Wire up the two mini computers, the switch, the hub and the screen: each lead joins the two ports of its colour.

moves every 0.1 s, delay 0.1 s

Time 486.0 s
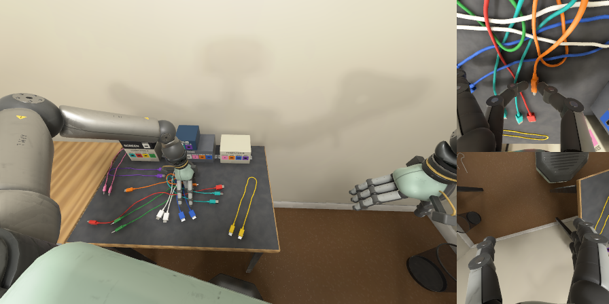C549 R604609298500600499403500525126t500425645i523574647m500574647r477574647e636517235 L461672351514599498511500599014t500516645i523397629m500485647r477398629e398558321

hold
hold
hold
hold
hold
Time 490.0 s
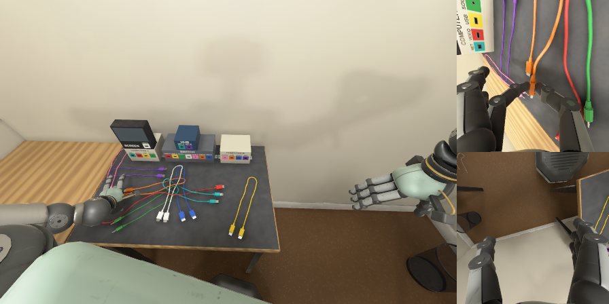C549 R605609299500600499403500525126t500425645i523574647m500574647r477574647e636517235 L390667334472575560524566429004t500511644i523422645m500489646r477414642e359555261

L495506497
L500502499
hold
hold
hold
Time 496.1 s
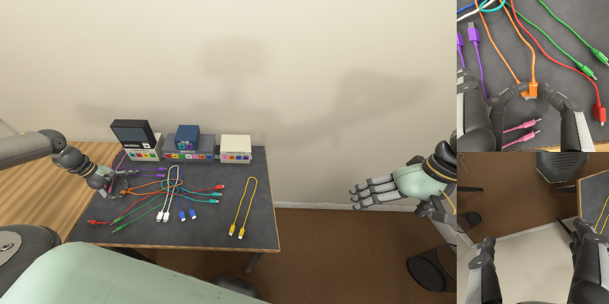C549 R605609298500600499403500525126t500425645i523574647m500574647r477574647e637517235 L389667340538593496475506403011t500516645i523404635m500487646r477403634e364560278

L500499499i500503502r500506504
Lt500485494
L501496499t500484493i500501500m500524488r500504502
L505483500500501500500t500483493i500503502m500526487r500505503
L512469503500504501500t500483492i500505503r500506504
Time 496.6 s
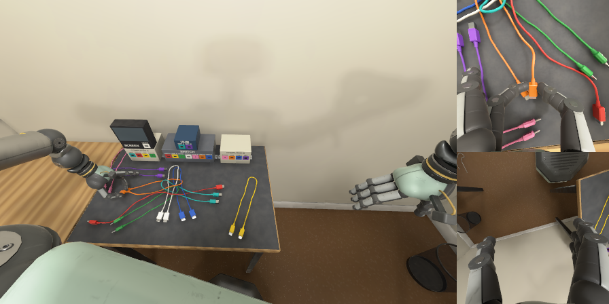C549 R605609298500600499403500525126t500425645i523574647m500574647r477574647e637517235 L389666340538592496474506403010t500515644i523411640m500487646r477411639e364559278

L529465510501512504500i500505503r500507504
L547470516502520507500i500502501r500504502
L556478520504525509500i500502501m500527486
L559485522505528509500t500483492i500502501r500502501
L560492521506531509500e529507548
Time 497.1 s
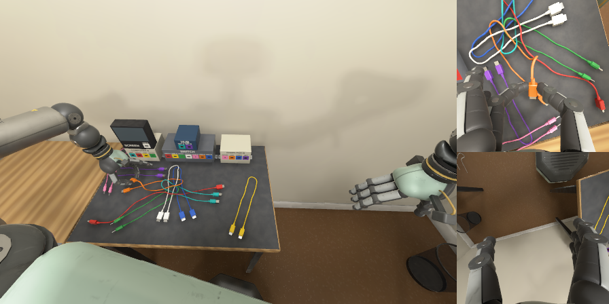C549 R605609298500600499403500525126t500425645i523574647m500574647r477574647e637517235 L407652347527596491449506414010t500515644i523415642m500487646r477418643e367560286

L561496521508533509500e534498550
L560497521510533508500e536489546
L559499520511532507500i500502501r500501500e539482544
L558504520511531505500e541485540
L557509520511530504500e542495535
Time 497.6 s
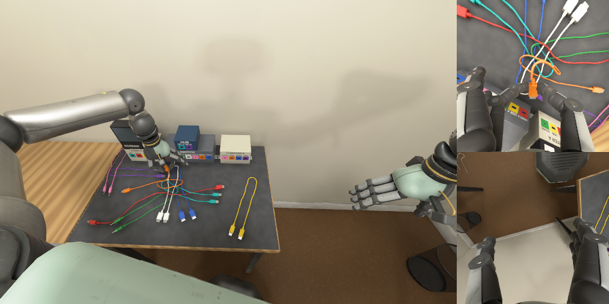C549 R604609298500600499403500525126t500425645i523574647m500574647r477574647e636517235 L439650359507600496408505461010t500515644i523417643m500487646r477420644e385558311

L554517519511527502500r500502501e540505529
L549524519510523501500e536512522
L536526520507516500500e532519517
L521524519503508500500
L509514515501503499500
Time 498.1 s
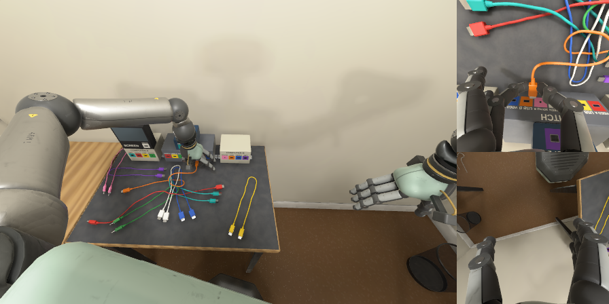C549 R604609298500600499403500525126t500425645i523574647m500574647r477574647e636517234 L466660371504599512400503507010t500515644i523418644m500487646r477422645e406561326

L502504511501501499500
L499499505
hold
hold
hold
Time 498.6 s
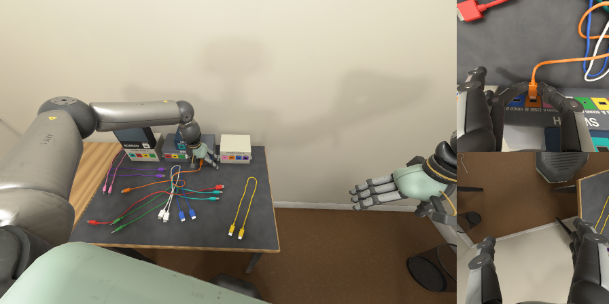C549 R604609298500600499403500525126t500425645i523574647m500574647r477574647e636517234 L469664376505599512401504510010t500515644i523419644m500487646r477422645e410563327

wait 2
L499499499
hold
L499500499
hold
L499499499
hold
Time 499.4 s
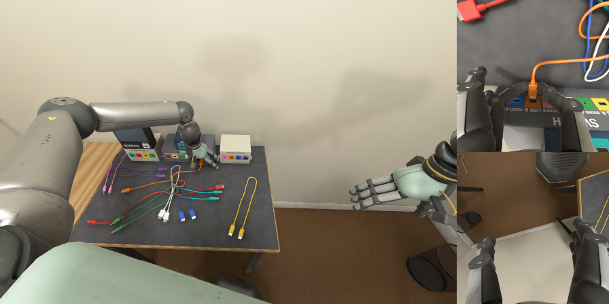C549 R604609298500600499403500525126t500425645i523574647m500574647r477574647e636517234 L469664376505599513401504510010t500515644i523419644m500487646r477422645e410563327

L500499500
L499499503501500499500
L499499504
L499499504
L500499504
L500499504
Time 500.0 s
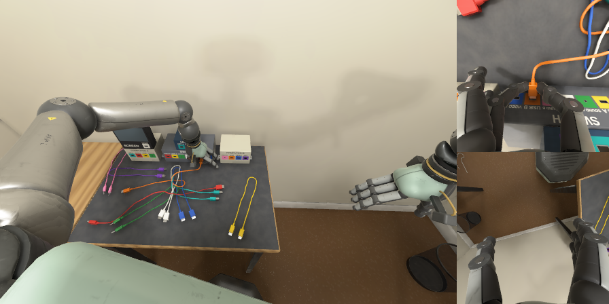C549 R604609298500600499403500525126t500425645i523574647m500574647r477574647e636517234 L469664378506599513401504510010t500515644i523419644m500487646r477422645e410563327

L500499504
hold
hold
hold
L500499507t500475487m500537477r500499499
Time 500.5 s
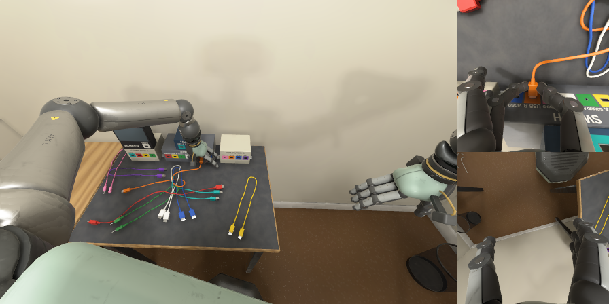C549 R604609298500600499403500525126t500425645i523574647m500574647r477574647e636517235 L469664379506599513401504510010t500515644i523419644m500487646r477422645e411564328

L500498510500499499500t500473485m500540473
L500498511t500472484i500501500m500541472
L500498511r500501500
L500498506502499500500i500501500r500501500
L500499498t500473485i500502501
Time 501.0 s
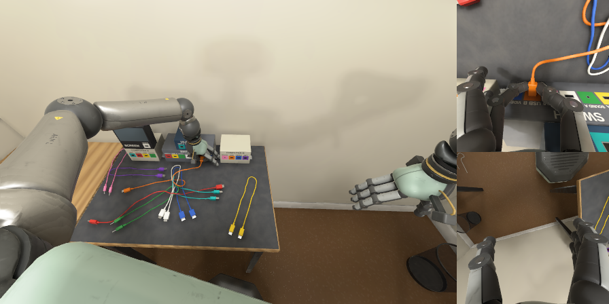C549 R604609299500600499403500525126t500425645i523574647m500574647r477574647e636517236 L469665381506599512401505510009t500514643i523420644m500487646r477422645e412564329

L500498497
hold
hold
hold
L500499500t500486494m500523489
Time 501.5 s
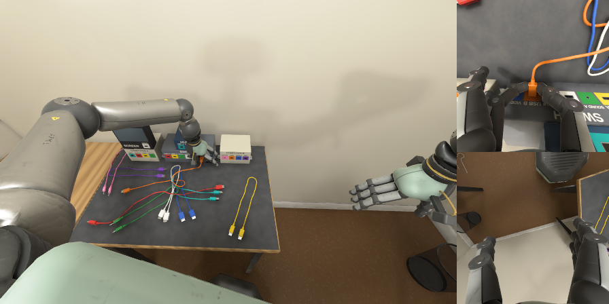C549 R604609298500600499403500525126t500425645i523574647m500574647r477574647e636517234 L469664380506599513401505509009t500514644i523422645m500487646r477423645e411564328

L500499501t500499500m500501500
L500496501t500501500m500499500
L499493499
L495486489t500500499m500500499
L487480477499499500500t500501499i500498499m500500499r500498499
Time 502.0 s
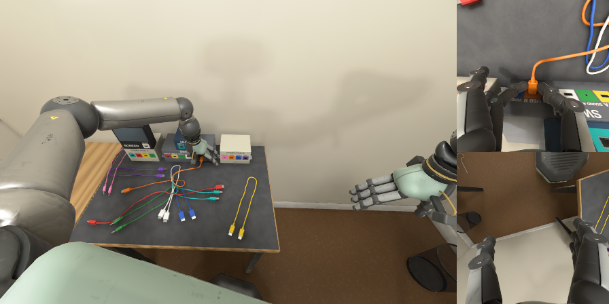C549 R604609298500600499403500525126t500425645i523574647m500574647r477574647e636517234 L469662380506599513401505509013t500516644i523422645m500485646r477423645e411563328

L471481466498498501500t500504500i500491495m500496500r500491496e470487486
L458485460497497502500t500505501i500486492m500495501r500484491
L452488458496496503500i500484490r500486492
L452491460496496503500t500503501i500487491r500485490
L462502467497498502500i500489492r500489492
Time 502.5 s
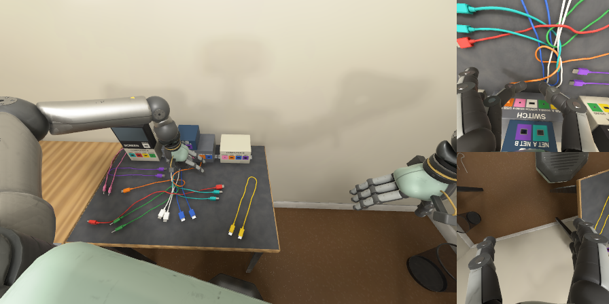C549 R604609298500600499403500525126t500425645i523574647m500574647r477574647e636517234 L449653361502600510400501504021t500520644i523407637m500481647r477408637e392557317

L473512475498499501500i500493494m500499500
L486511486r500496497
Lt500501500i500498498r500497498
hold
hold
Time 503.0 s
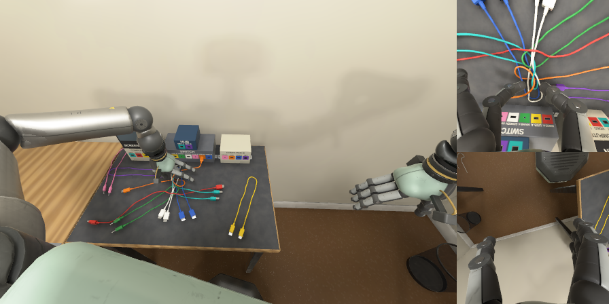C549 R605609298500600499403500525126t500425645i523574647m500574647r477574647e636517235 L439657352500600508400500503023t500521645i523398630m500480647r477397629e382559308

hold
hold
L499506501m500502500
L499513503t500495499i500502502m500508498r500501501
L498515504t500499500i500499500m500501500r500501500
L499514503t500497500i500500501m500504499
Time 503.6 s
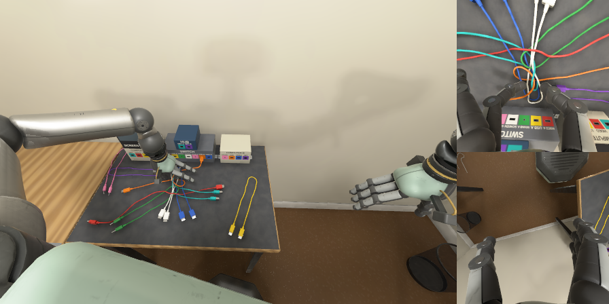C549 R604609298500600499403500525126t500425645i523574647m500574647r477574647e636517235 L439659353500600507400500503021t500521645i523398629m500482646r477397629e383560309

L499508501t500500501i500500499m500498501r500499499
Lr500498498
Li500499499
L500499499r500496496
L500500499t500498500m500502500r500496497
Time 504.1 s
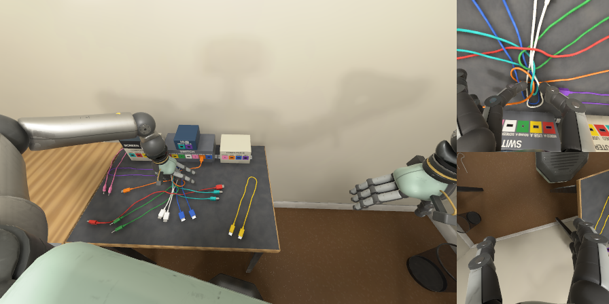C549 R604609298500600499403500525126t500425645i523574647m500574647r477574647e636517235 L439663354500600507400500503019t500520645i523398629m500483647r477401632e384561310

L500504499t500497499m500504499
L500508499t500492497i500504503m500511496r500499499
L500509499t500498500i500500501m500501500r500499499
L500508499t500494498i500502502m500507497r500502501
L500505499t500502501i500498499m500496502r500499499
